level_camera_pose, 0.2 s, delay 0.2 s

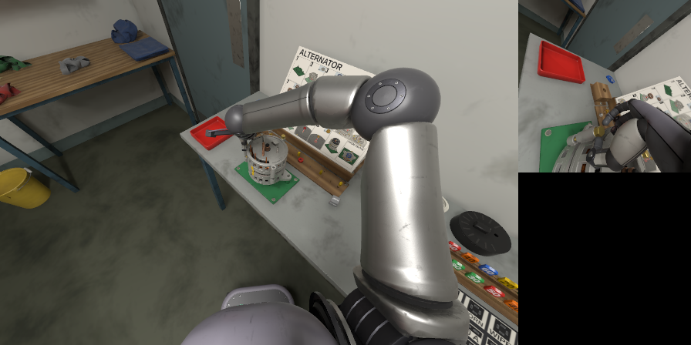R -43 460 450, 0 100 0, 14 0 99, 13, tips 14 20 90, 16 55 92, 6 36 58, -8 34 52. Base. Head -6 54. Camera 613, 0 81 58, 100 0 0
R489615363500600500514500599013t500500500i500500500m500500500r500500500 B500500500 E500500

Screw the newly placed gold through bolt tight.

R489615363500600500505500600010t500504500i500501500m500500503r500500503
